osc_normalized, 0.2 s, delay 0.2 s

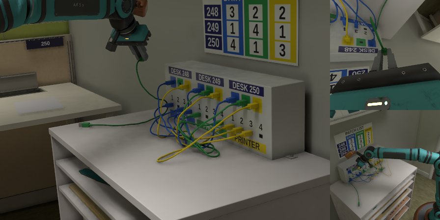R 858 223 235, 61 22 -76, -33 94 1, 13. Camera -194 -963 436, 67 70 -24, 71 -70 -6

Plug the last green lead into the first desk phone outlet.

[0.085, -0.117, -0.175, 0.000, -0.002, -0.280, 0.99]
